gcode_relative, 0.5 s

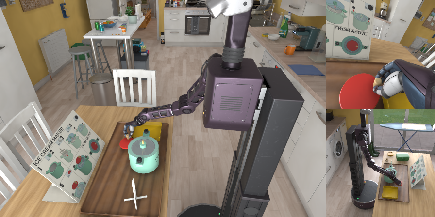R 557 -279 78, 18 32 -93, 88 -48 0, 13, tips 13 26 104, 21 52 105, 5 51 105, -9 36 47, -18 35 43. Base. Camera 164 677 956, 14 -82 -56, -99 -16 -2

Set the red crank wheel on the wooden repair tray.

G91 G1 X0.5 Y-0.8 Z-19.4 A2.1 B-3.1 C-0.4 S0.1
